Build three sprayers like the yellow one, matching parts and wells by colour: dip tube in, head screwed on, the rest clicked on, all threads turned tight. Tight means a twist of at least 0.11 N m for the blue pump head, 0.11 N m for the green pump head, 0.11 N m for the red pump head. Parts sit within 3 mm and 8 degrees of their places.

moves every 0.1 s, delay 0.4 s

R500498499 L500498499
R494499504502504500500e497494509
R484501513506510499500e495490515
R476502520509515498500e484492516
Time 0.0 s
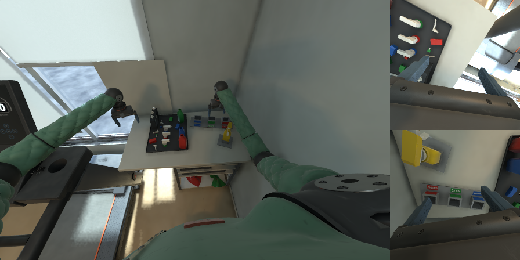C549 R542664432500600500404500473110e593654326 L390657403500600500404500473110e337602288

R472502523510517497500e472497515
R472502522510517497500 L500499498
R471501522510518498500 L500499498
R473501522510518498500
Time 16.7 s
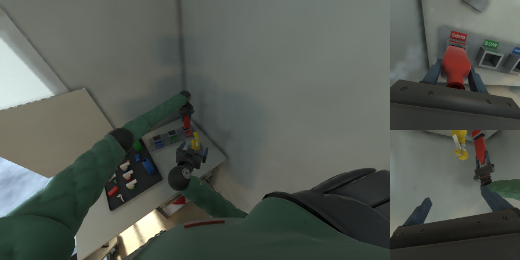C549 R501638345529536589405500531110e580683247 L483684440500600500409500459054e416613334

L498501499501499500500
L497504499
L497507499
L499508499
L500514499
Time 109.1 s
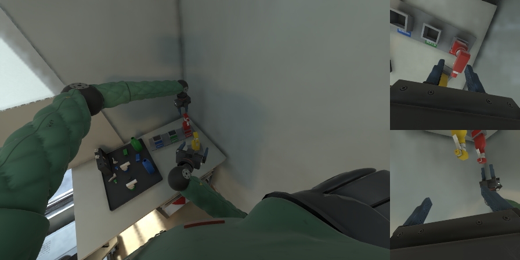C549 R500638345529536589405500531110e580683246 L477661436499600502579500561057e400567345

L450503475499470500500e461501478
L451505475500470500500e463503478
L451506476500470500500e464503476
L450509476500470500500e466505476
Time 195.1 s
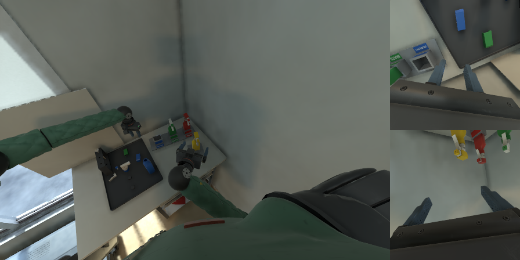C549 R501638345529535589405500531110e581683247 L392685398500600500400500509041e334589293

L475527489500484501500e502514493
L482525491500486501500e504514497
L491515496500491500500
L497506498
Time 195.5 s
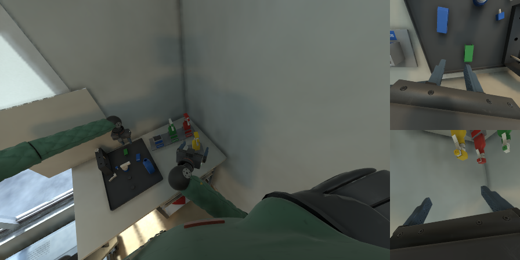C549 R501638345529535589405500531110e582683247 L374698391500600500403500475041e330594283

hold
hold
hold
hold
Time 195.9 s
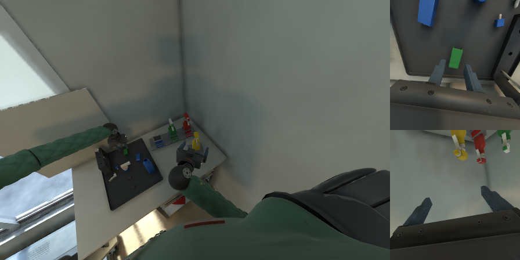C549 R501638345529535589405500531110e582683248 L366709388500600500410500457041e330598280

L502498499
hold
hold
L502498499
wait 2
L501506499
L501516499
L502522499
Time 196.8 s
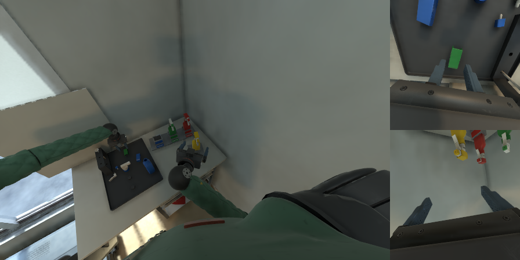C549 R501638345529535589405500531110e582683247 L366709388500600500410500456041e330598280

L501521500
L502517500
L501514499
L501508499
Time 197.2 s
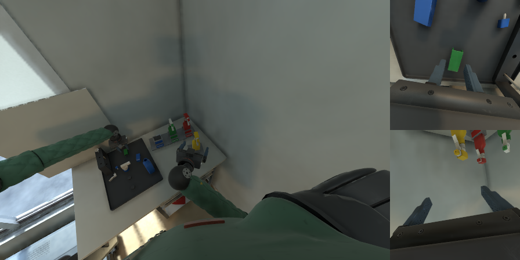C549 R501638345529535589405500531110e582683248 L366713388500600500410500456041e331600280

hold
hold
L501498499501500500477
hold
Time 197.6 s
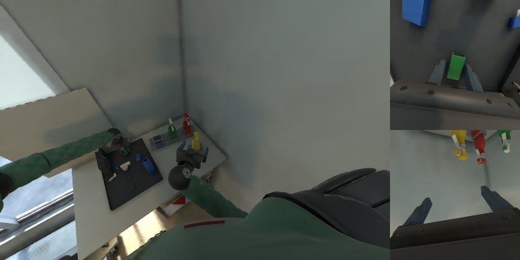C549 R501638345529535589405500531110e582683247 L366721388500600500410500457041e334604281

hold
hold
hold
hold
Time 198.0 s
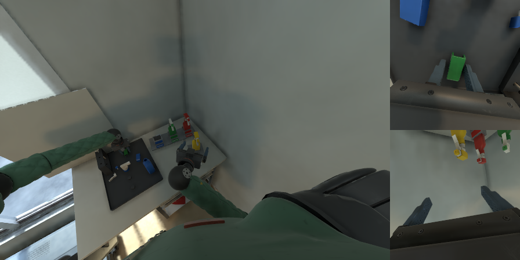C549 R501638345529535589405500531110e582683247 L366721388500600500410500457041e334605281

hold
L501498499500500500504
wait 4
L505483501e500493506
L510468504
L522458509500501501500
L533460513
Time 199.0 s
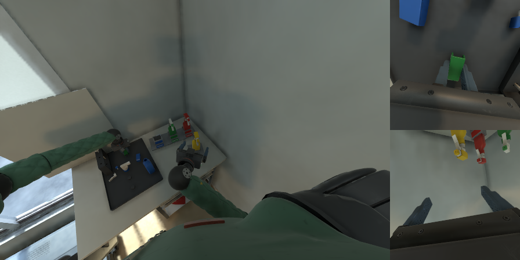C549 R501638345529535589405500531110e582683248 L366721388500600500410501456025e334605281

L542460517
L543463518e513491527
L545466519500501500500
L546467520
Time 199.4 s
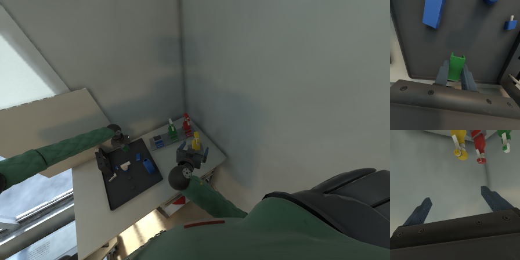C549 R501638345529535589405500531110e582683248 L372710390500600501410500457025e332601282

L546469518
L546468519500501500500e521494530
L548468520e523493532
L547470520e525494532
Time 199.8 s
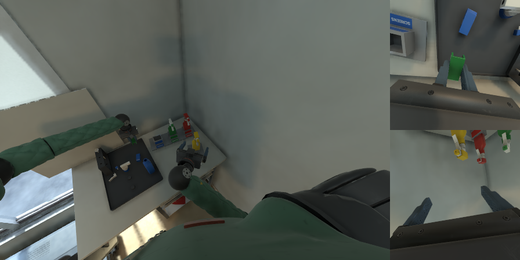C549 R501638345529535589405500531110e582683247 L389695398499600500409500458025e335596290

L549471520500501499500e527496532
L549472520e529495532
L548474520500501500500
L549474521
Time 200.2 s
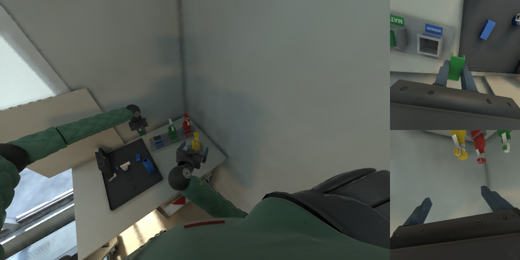C549 R501638345529535589405500531110e581683247 L407684406500600500409500459025e342593301

L550476520
L549479519e537495531
L546481519500501500500
L542486518
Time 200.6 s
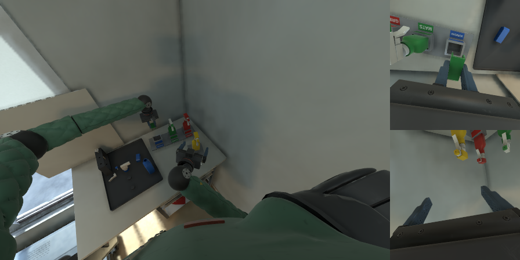C549 R501638345529535589405500531110e581683247 L427673414500600500408500460025e352591312

L534497514
L526504510
L513505504
hold
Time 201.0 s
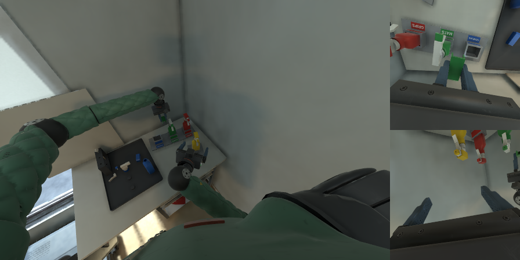C549 R501638345529536589405500531110e581683247 L446665422500600500408500461025e366588324

hold
L500498498
hold
hold
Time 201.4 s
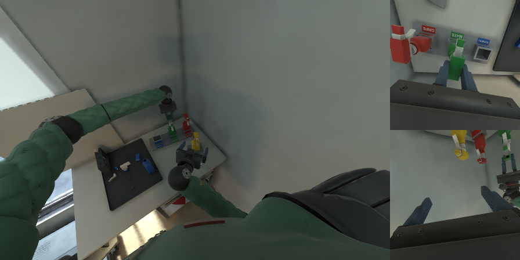C549 R501638345529536589405500531110e580683246 L454666425500600500408500461025e375590329

L500499499
hold
hold
hold
L499502498501500501500
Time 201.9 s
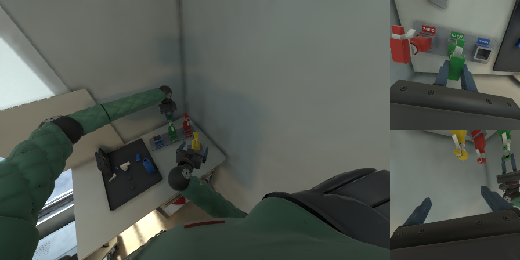C549 R501638345529536589405500531110e581683247 L455666425500600500408500461025e375590329

L498506499502500501500
L499508499502500501500
L499507499e505503502
L500506499501500500500e505502502
L500505498
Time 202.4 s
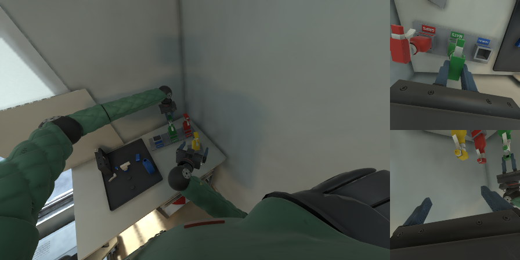C549 R501638345529536589405500531110e581683247 L454667425500600500408500461025e375590329

L501503498
hold
hold
hold
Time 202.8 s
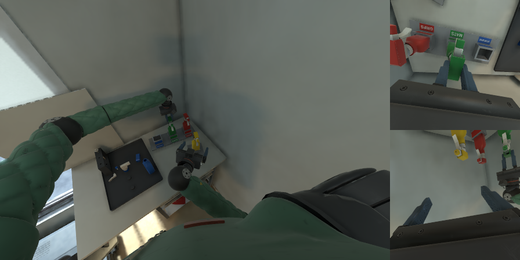C549 R501638345529536589405500531110e581683247 L454670425499600502408500461025e375591328

L500503498
L500508497
L501511498
L501510499
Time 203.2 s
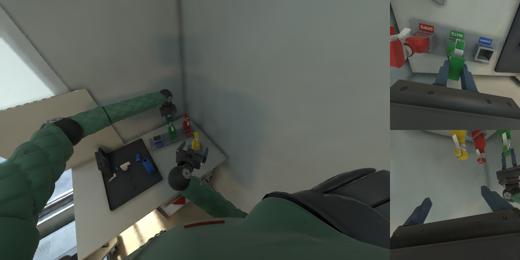C549 R501638345529536589405500531110e581683247 L454672425499600502408500461025e375591328

L500512499
L500514498
hold
hold
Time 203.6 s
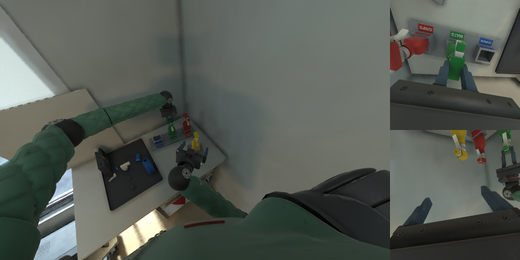C549 R501638345529536589405500531110e581683247 L454675425499600502408500461025e376593328

hold
L500514498
hold
L500513498
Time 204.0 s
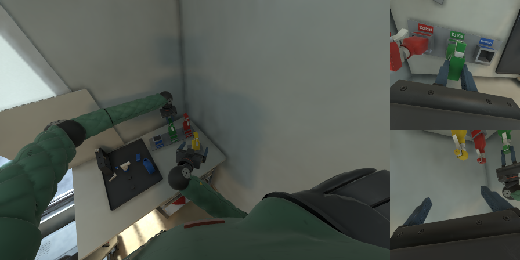C549 R501638346529535589405500531110e580683248 L454675427499600503408500461025e376594330

L501507498
L501501498500500500517
L501500498
hold
hold
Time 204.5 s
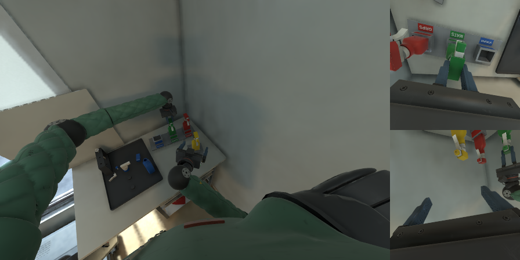C549 R500638346529535589405500531110e580683249 L454675427499600502408500461025e376594330

hold
hold
hold
L500498499
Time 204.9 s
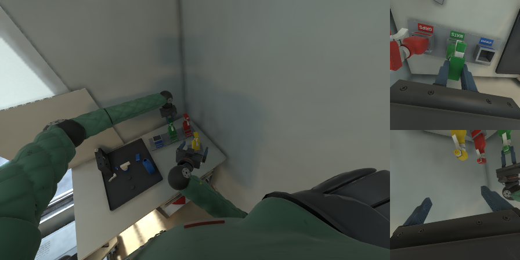C549 R501638345529536589405500531110e580683247 L454674425499600502408500461025e376594328

L500496499
L500484498500502500500e501492504
L499472496500504500500
L495467488500509500500
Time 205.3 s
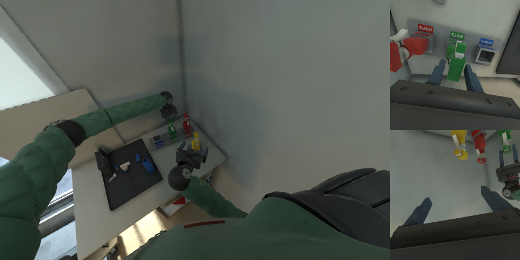C549 R501638345529536589405500531110e580683247 L454675425499600502408500461042e376594328

L490471477500513500528
L485480464499518501500
L481488456499520501500e467490480
L478496450499522500500
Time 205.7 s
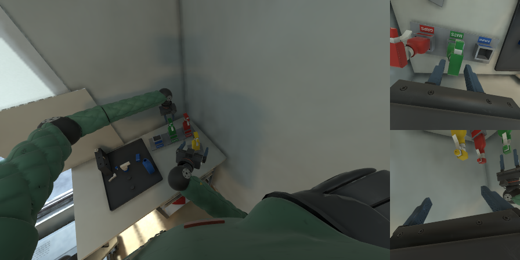C549 R501638345529536589405500531110e580683247 L454668424499600502407500464042e374590328

L478500450499521500500
L479506449499521500500
L480508450499522500500
L480511449499523500500e470498470
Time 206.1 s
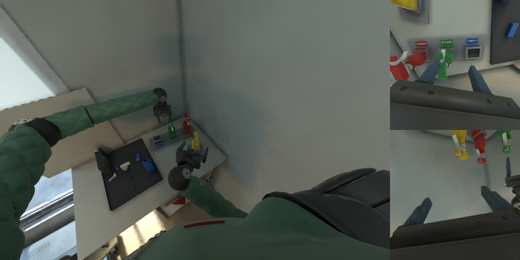C549 R501638345529536589405500531110e581683247 L447661410499600502401499489070e362585322

L480511450499522500500
L480513451499521501500
L480515452499521501500
L481516454499522500500
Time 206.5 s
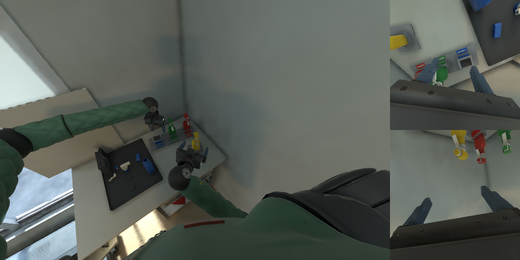C549 R501638345529535589405500531110e581683247 L438663390500600502402499520070e347584309

L482517456499521500500
L484519459499519500500e484500475
L487519465499517500500
L491519473499514500500
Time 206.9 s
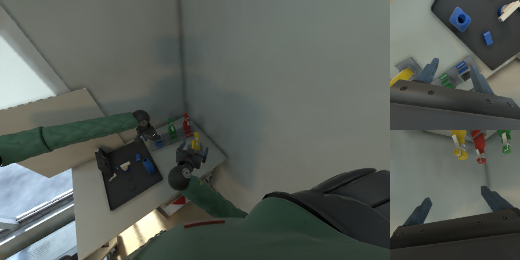C549 R501638345529535589405500531110e581683247 L429669371499600502413499549070e335584296

L494518481499511500500
L497511490500507500500
hold
hold
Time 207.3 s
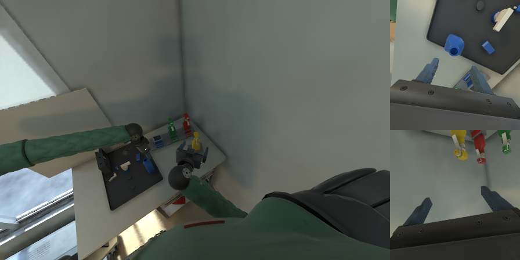C549 R501638346529535589405500531110e581683248 L423678356500600501429500570070e327584285

L502499499
hold
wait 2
L502499499
hold
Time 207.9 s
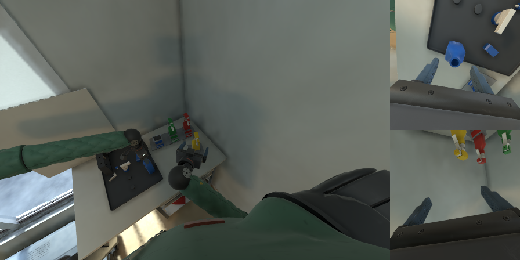C549 R501638346529535589405500531110e581683248 L421682352500600500435500576070e325585282

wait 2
L501514500
L501530500500499500500
L501539499
L501535500e509516506
L501530500
L501522500500500501500
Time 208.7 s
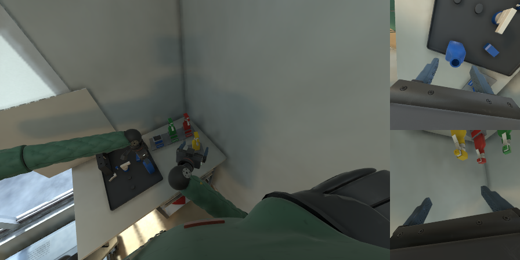C549 R501638346529535589405500531110e581683248 L421684352500600500435500576070e326586282

L501512499
hold
hold
L501498499500500500482
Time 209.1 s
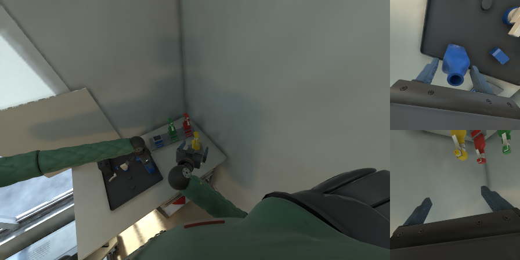C549 R501638346529536589405500531110e581683248 L421699352500600500434500575070e329593283

hold
hold
hold
hold
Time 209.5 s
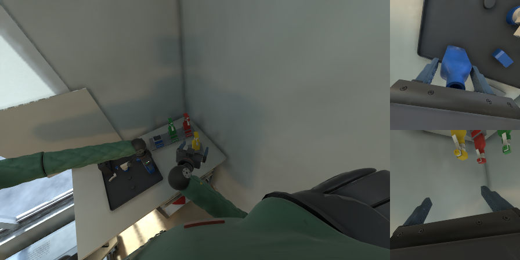C549 R501638345529535589405500531110e581683248 L421702352500600500434500575070e330595284

hold
L501486501500498500500
L501473505500495500500
L502469516501488500500
L503474527500481500500
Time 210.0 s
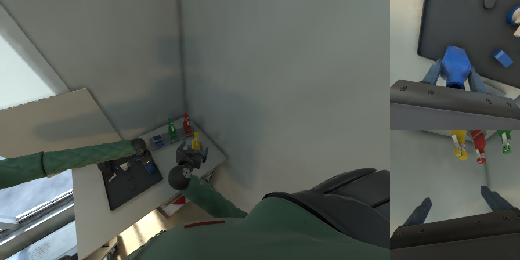C549 R501638346529535589405500531110e581683248 L421702352500600500434500575054e330595284

L503479539500475500500e512497521
L503481547500472500500
L503484551500471500500
L503486550500472500500
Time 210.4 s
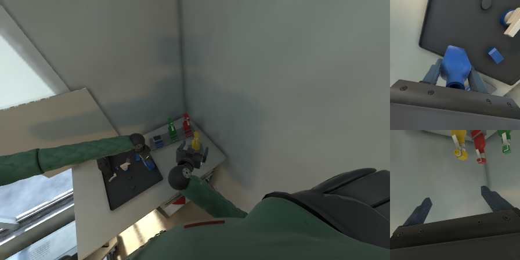C549 R501638346529535589405500531110e581683248 L421693357500600500426500567054e329592284

L503487550501471501500
L503488551501470501500e525504529
L503491549500472500500e526503529
L503492549501473500500e528504529
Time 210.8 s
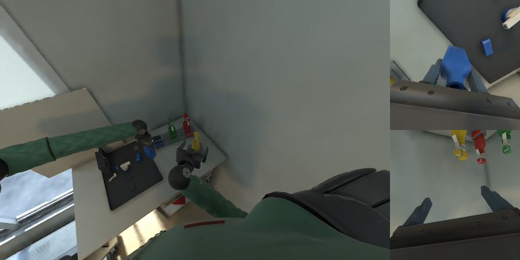C549 R501638346529536589405500531110e581683248 L422687375500600499406501534054e335592292

L503495545501474500500e528507527
L503498539501477501500e527507524
L502504531500481500500
L502507523500485500500
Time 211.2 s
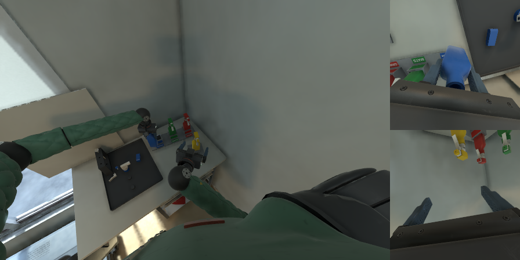C549 R501638345529535589405500531110e581683247 L423683396500600499400500493054e344593302

L501505512501491500500
L501500504
hold
hold
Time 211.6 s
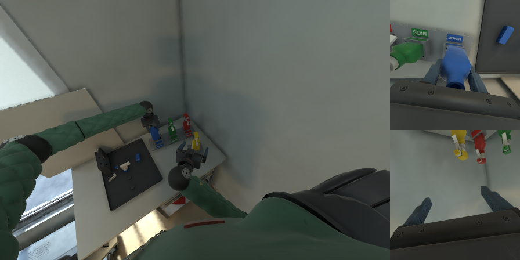C549 R501638345529536589405500531110e581683247 L424684411500600499407500463054e353595311

L501501499
L501504500
L501508500
L501510499
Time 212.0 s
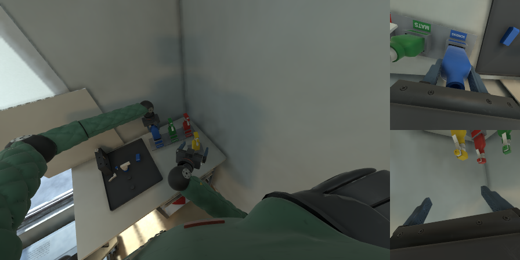C549 R501638345529535589405500531110e581683247 L424685414500600500409500458054e356597312

L501514498
L501518499
L501523499e513511506
L501523499
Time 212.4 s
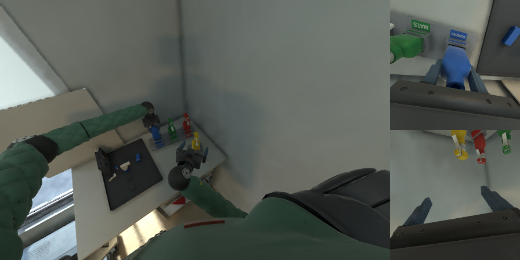C549 R501638345529535589405500531110e581683247 L424687414500600500409500459054e356598312

L501517499
L501510499
L501504499
L501501499
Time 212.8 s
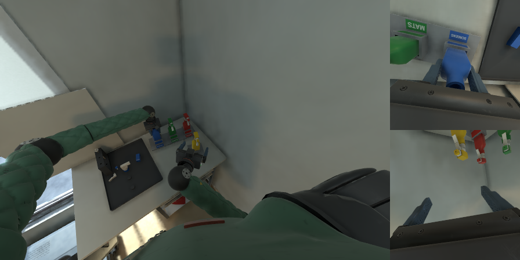C549 R501638345529535589405500531110e581683247 L424696414500600500409500459054e358601312

hold
hold
L501500499500500500517
hold
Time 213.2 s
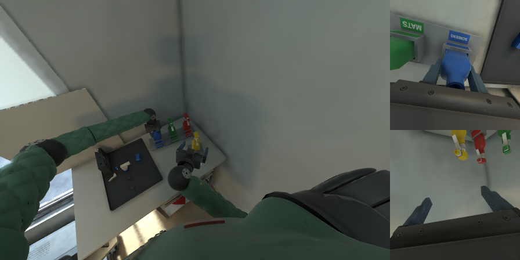C549 R501638345529535589405500531110e581683247 L424700414500600500409500459054e360604312

hold
hold
L501494499
L501478499
L501460499
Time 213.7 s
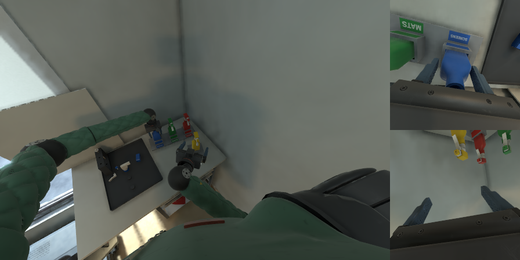C549 R501638345529535589405500531110e581683247 L424701414500600500409500459071e360604312

L499449499500499500500e491478504
L495448497e489476503
L487447493
L477452488499499500460
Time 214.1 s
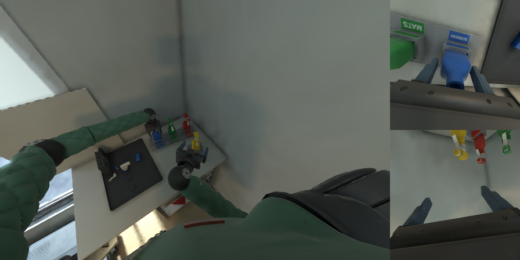C549 R501638345529536589405500531110e581683247 L424698414500600500409500459071e359603312

L466458484499498500460
L457465480500498500464e471482477
L452476476500498500500e470486472
L449482476e472488471
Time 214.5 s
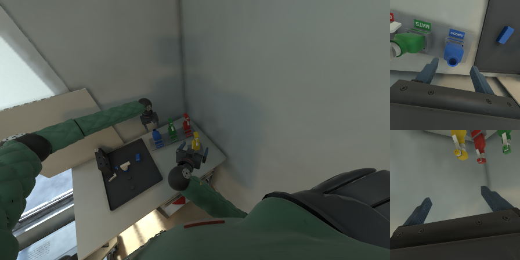C549 R501638345529535589405500531110e581683247 L422677413500600501409500458071e352593311

L449488476499499500500e474491469
L449492476500498500500e476493469
L448497475e478496468
L447500475500498501500e480497468
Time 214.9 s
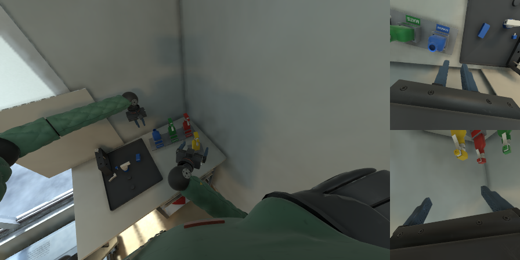C549 R501638345529535589405500531110e581683247 L405664406500600501410500455027e338585300

L447502475e482496469
L448504475500498500500e483497468
L449507476e486498472
L450509476500499500500e488499473
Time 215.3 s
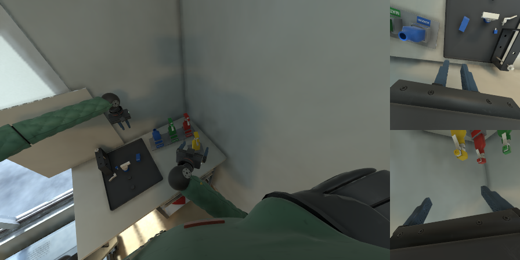C549 R501638345529535589405500531110e581683247 L384661397500600501411501454027e327581286

L448512475499499501500e489500473
L451514477500498500500e491501475
L456517479500498500500
L462517482
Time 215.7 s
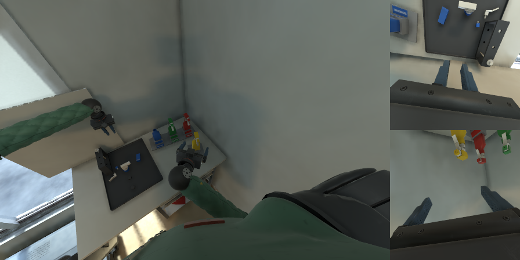C549 R501638345529535589405500531110e582683248 L362663387500600501412501452027e319579272

L473519486500499501500
L481519490
L491512494
L497503497
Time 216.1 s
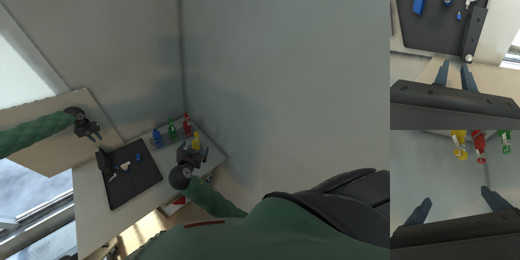C549 R502638346529535589405500531110e582683248 L341669379501600500414501450027e314579260

hold
hold
hold
hold
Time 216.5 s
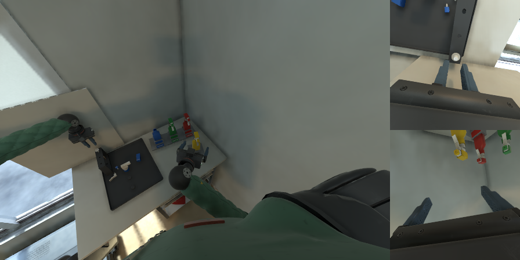C549 R502638346529535589405500531110e582683248 L332677375500600500414500449027e314581256

L501498500
hold
hold
hold
L501507499
